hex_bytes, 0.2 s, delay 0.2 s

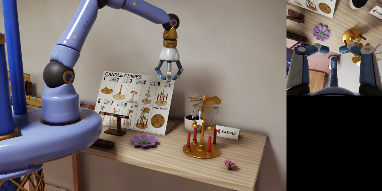R 116 301 1340, 0 100 1, 81 0 -58, 29, tips 0 -23 132, 20 11 132, -20 11 133. Base. Camera 598, 0 27 96, 100 -1 0

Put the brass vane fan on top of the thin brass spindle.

done
